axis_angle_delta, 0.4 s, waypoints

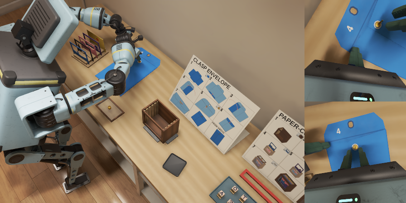R 667 33 52, 39 10 -91, 25 -97 0, 22. L 684 146 18, 21 -38 -90, -87 -48 0, 0. Base. Camera 116 -1036 1234, 31 50 -81, 85 -53 -1

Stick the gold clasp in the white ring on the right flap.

right position: -0.2 -0.6 -0.1; rotation: 0.05 -0.26 0.97 2.1
left position: -0.1 0.1 -1.1; rotation: 0.63 0.77 0.07 0.7
